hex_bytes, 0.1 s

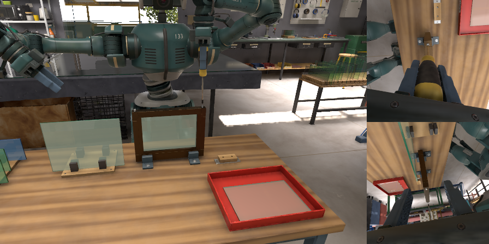R -401 203 727, 62 76 21, -31 0 95, 53. L 69 148 812, 2 100 0, -12 0 -99, 29. Base. Camera 1279, 0 41 91, 100 -1 0

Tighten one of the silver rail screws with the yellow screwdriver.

8008008008008008008538008008008007FB530FD3800800800
